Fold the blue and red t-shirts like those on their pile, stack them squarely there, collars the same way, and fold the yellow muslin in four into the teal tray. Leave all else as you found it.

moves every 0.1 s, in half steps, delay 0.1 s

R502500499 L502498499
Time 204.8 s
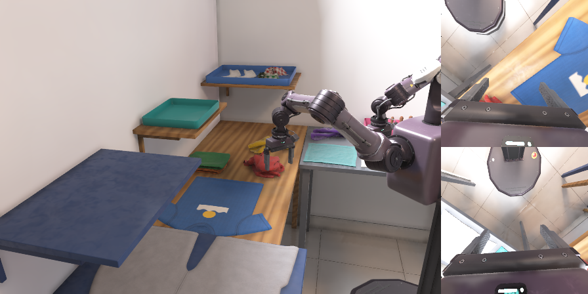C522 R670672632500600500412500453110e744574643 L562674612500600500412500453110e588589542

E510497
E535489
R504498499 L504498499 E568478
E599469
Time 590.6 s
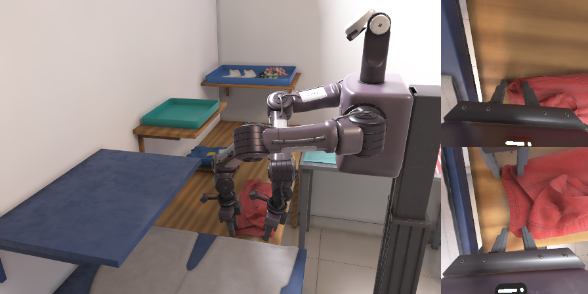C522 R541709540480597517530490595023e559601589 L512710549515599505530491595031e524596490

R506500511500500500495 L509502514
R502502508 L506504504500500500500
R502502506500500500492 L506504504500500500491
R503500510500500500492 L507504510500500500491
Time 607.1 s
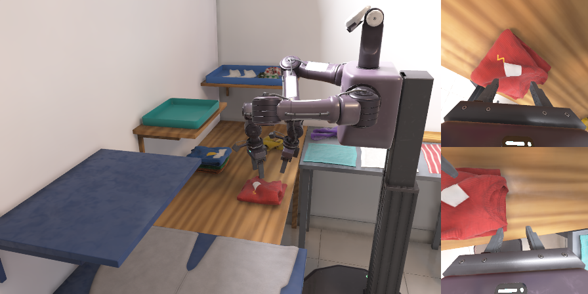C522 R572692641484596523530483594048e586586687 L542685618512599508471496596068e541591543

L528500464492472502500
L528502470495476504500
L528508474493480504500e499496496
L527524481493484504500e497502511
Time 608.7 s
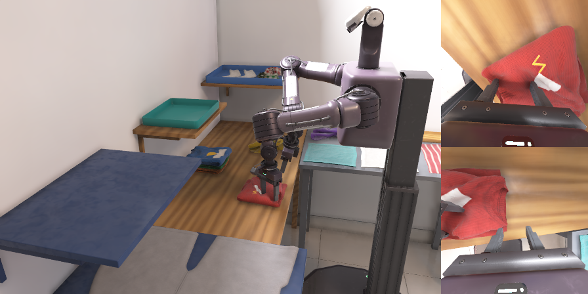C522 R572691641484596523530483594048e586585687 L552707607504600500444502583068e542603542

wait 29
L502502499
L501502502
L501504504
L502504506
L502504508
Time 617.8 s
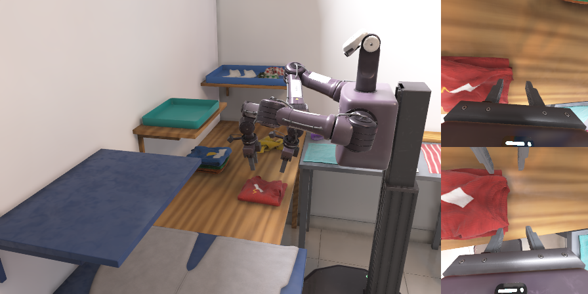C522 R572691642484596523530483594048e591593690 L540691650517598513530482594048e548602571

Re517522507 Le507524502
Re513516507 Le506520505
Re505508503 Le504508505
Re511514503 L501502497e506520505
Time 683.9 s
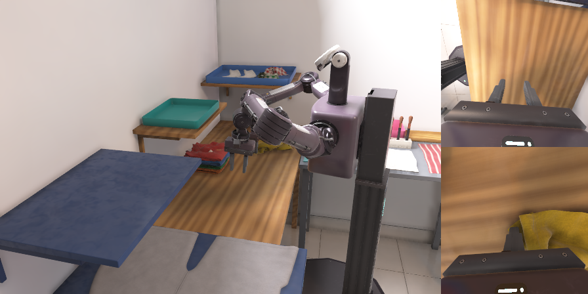C522 R549710731497600501538501592000e620614733 L518666588492600503405492530040e541594515

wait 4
R501494497500504500500
R500486496500508500500
R498476492500514500500
R502470490500518500526
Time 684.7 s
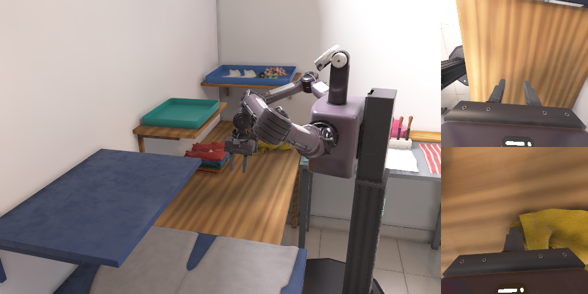C522 R548709731497600501542501591000e620614733 L517666588492600503405492530040e541594515

R500472491500524500500
R502478495500532500500
R500484496500536500500
R500486496500536500500
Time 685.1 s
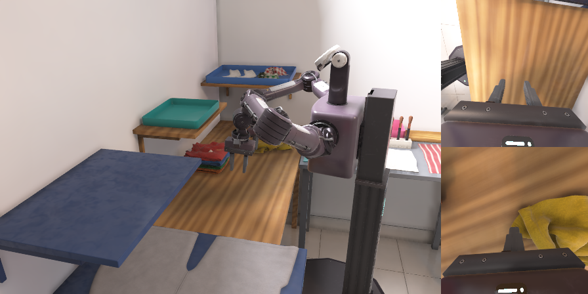C522 R548703729497600501560501580000e621613733 L518666588492600503405492530040e541594515

R502488495499534498500
R503488496499534498500
R503490496498536501500
R503492496498536501500e495488496
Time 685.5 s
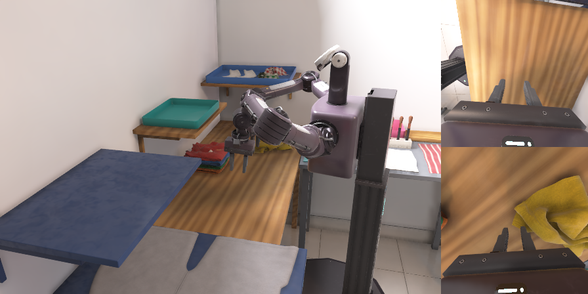C522 R548701729498600501579501561026e620613733 L518666588492600503405492530040e541594515

R504494498499534498500e489480492
R502494499500534500500
R502498499500536500500
R504500498499536498500
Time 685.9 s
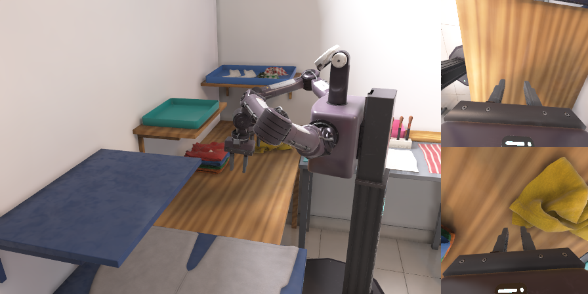C522 R548700728498600501593501538026e620611733 L518666588492600503405492530040e541594515

R502500499499534498500
R502500499500534500500
R503500501500536500500e496494497
R504502500500536500500e493488495
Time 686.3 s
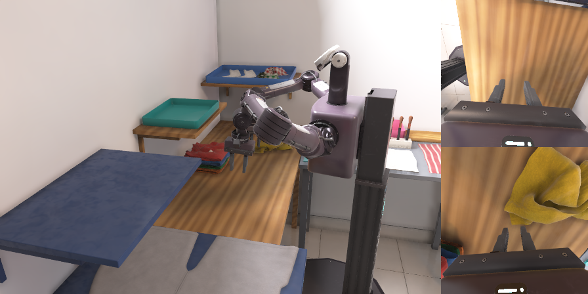C522 R548700728499600501599501511026e620612733 L518666588492600503405492530040e541594515

R503502501500534500500
R503504501500534500500
R504506503500536500500
R503506501500536500500
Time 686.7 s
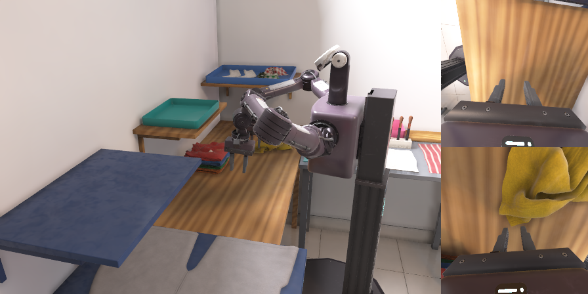C522 R548701729500600501599500484026e620611733 L518666588492600503405492530040e541594515

R503506501500532500500
R504508500500526500500e495500498
R503506501500520500500
R503502501498514501500
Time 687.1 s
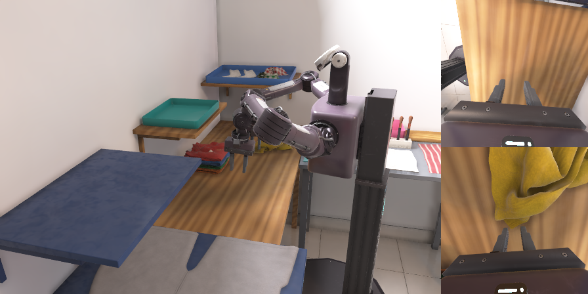C522 R549703729500600501593500462026e620613733 L518666588492600503405492530040e541594515

hold
R502500499500502500500
hold
hold
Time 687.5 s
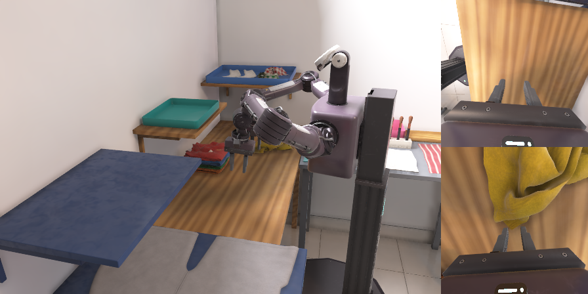C522 R549704729500600500591500458026e620613733 L518666588492600503405492530040e541594515

R500502500500502500500
R500506500500504500500
R498510501500506500500
R497512504500510500500
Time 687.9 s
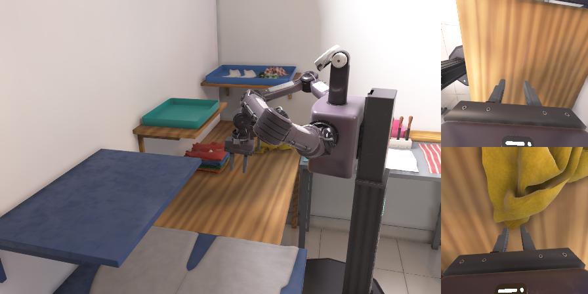C522 R548705729500600500590500456026e619613733 L518666588492600503405492530040e541594515

R497514504500512500500
R500516504500512500500
R503512505500508500500
R506508506501504502500
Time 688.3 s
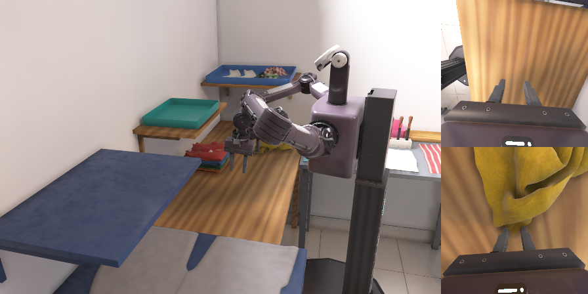C522 R548708731501600500586499449026e618615733 L518666588492600503405492530040e541594515

R506506506
R506504506500500500500
R505500504
hold
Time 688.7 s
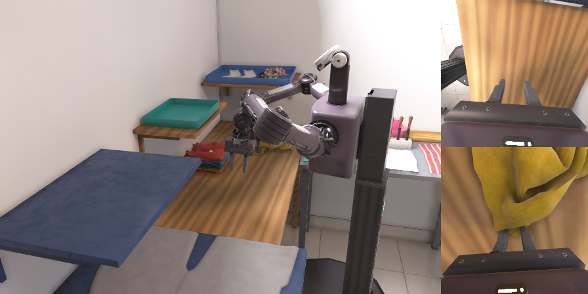C522 R549709732500600500585500448026e618616733 L518666588492600503405492530040e541594515

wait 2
R502500499
R502502499
R502502499
R502502499
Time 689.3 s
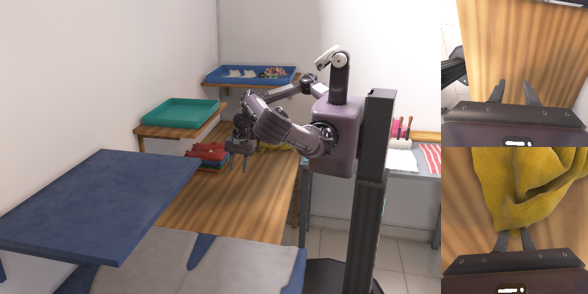C522 R549710732500600500585500448026e619616733 L518666588492600503405492530040e541594515

R502502499
R502502499
R502502499
hold
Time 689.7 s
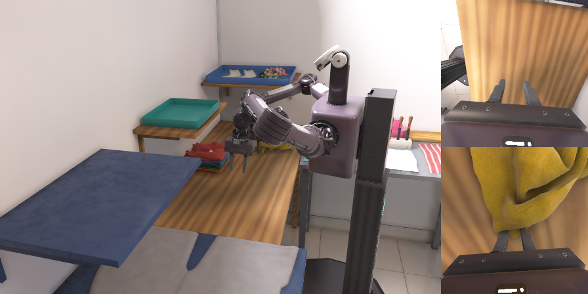C522 R549710732500600500585500448026e618616733 L518666588492600503405492530040e541594515

R502502499500500500492
hold
R502504499
hold
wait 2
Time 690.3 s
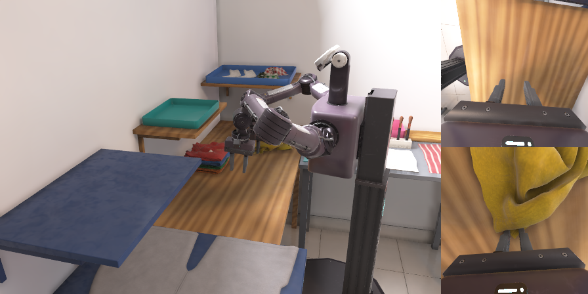C522 R549710732500600500585500448018e618616733 L518666588492600503405492530040e541594515

hold
R502502499
R502502499500500500493
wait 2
R504504498500500500504
hold
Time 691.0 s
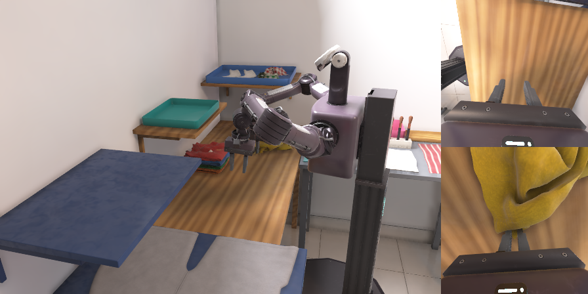C522 R549710732500600500585500448012e618616733 L518666588492600503405492530040e541594515

R504502498
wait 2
R502504499500500500494
R502504499500500500494
R502502499500500500494
hold
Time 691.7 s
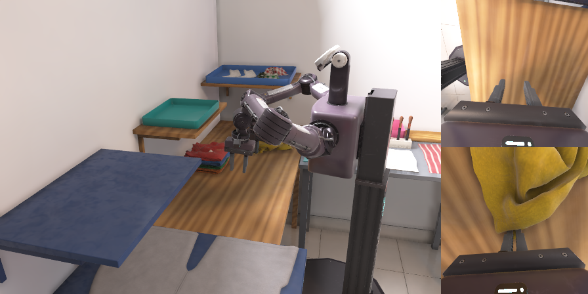C522 R549710732500600500585500448003e618616733 L518666588492600503405492530040e541594515

R502504499498500501495
hold
R504502498500500500500
hold
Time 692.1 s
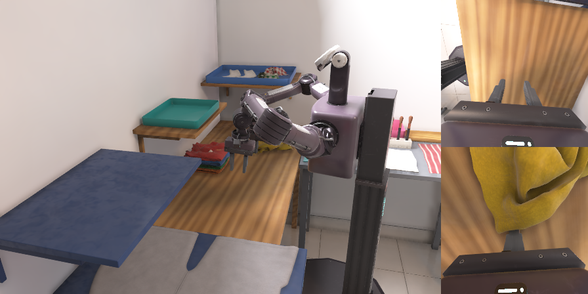C522 R549710732500600500585500448000e618617733 L518666588492600503405492530040e541594515

hold
R502504499
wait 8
R504496498
R504492495
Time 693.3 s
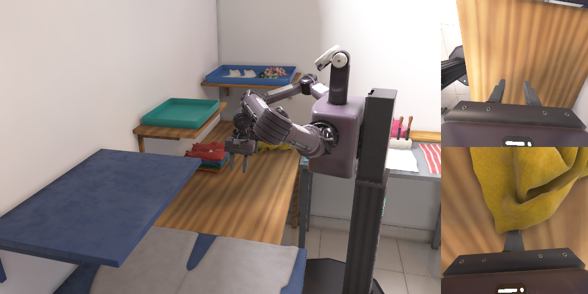C522 R549710732500600500585500448000e618617733 L518666588492600503405492530040e541594515

R502486492
R503478489
R505472484
R504470482
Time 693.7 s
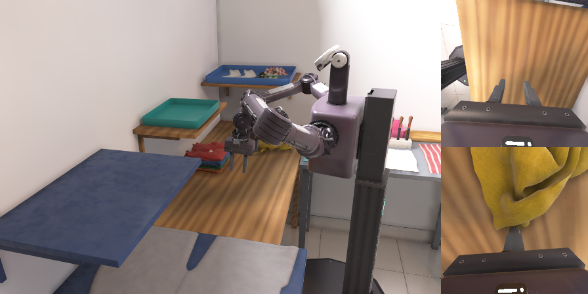C522 R549707730500600500585500448000e619616733 L518666588492600503405492530040e541594515

R503470480e500480496
R505470479e496474493
R507472478e499476494
R506474477
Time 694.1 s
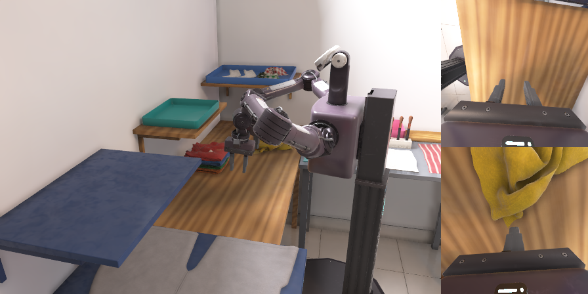C522 R550701726500600500585500448000e620611733 L518666588492600503405492530040e541594515

R505476479
R506480481e497484495
R505484484e499478494
R505488488e497484495
